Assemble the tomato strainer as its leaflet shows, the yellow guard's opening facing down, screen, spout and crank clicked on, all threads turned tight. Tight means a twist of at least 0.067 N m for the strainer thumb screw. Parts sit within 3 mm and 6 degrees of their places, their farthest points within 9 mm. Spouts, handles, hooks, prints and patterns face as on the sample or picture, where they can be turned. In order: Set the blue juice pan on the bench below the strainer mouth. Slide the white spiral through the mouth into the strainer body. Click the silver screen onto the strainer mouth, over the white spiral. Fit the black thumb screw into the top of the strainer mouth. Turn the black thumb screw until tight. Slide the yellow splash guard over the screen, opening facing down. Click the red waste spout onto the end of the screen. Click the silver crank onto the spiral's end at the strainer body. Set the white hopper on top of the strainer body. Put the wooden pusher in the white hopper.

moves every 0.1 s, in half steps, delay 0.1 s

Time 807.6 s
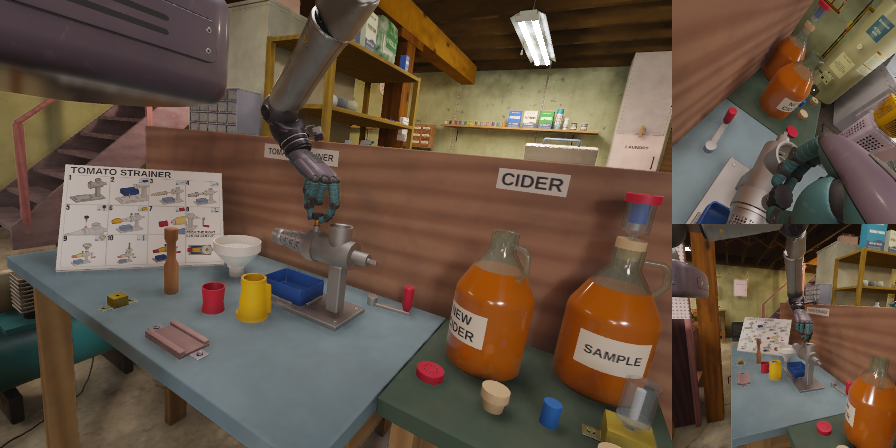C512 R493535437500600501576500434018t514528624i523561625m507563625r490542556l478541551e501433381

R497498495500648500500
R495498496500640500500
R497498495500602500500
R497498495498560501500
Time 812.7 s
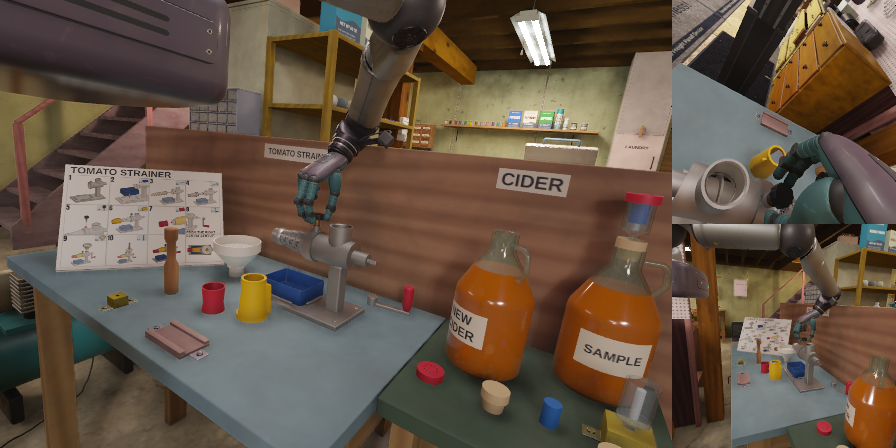C512 R493535437500600501431500428031t515524625i524570626m507570626r490540566l479539559e511451372

R496496498499350498500
R497496499501350497500
R499498498501350497500
R500498500501352497500
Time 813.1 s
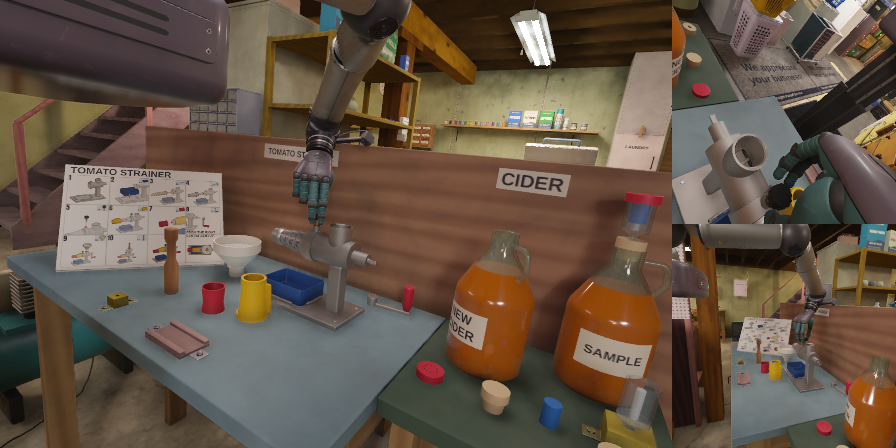C512 R492535437499600501503501400031t515524625i524570626m507570626r490540566l479539559e503446381

R500500500499352498500
R499500498499352498500
R498500497500352500500
R498500494500352500500e522454468
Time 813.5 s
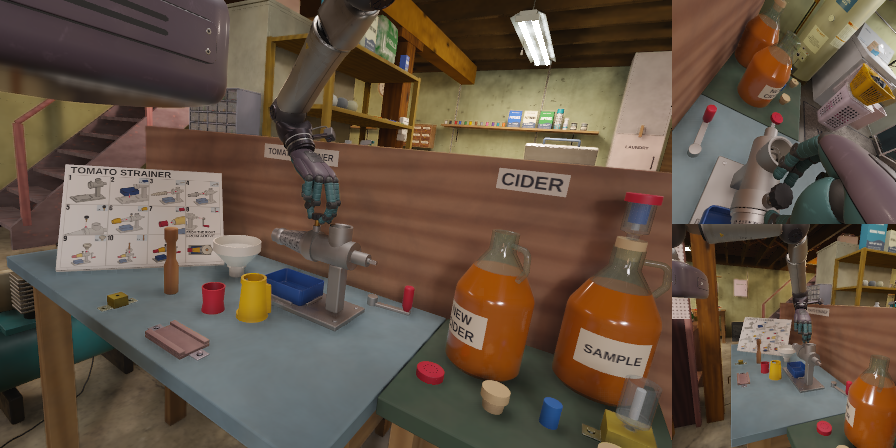C512 R493535438500600501574501432031t515524625i524570626m507570626r490540566l479539559e501436382

R498500494500352500500
R497500495500352500500
R497500495500352500500e542462436
R496500493500352500500
